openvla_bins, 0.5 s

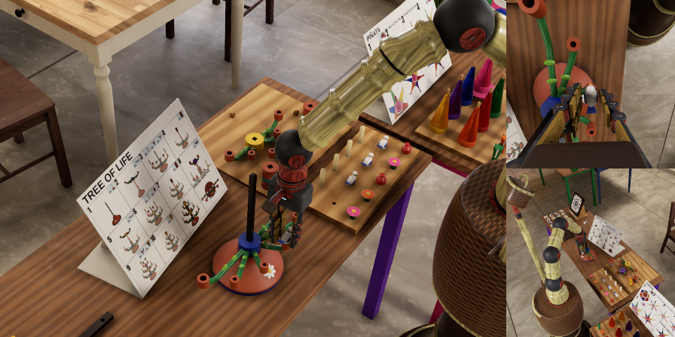R 77 160 1655, -3 73 69, 82 41 -40, 31. Base. Camera 1387, 4 -72 -69

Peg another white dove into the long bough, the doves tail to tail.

129 121 121 128 128 128 61 128 128 128
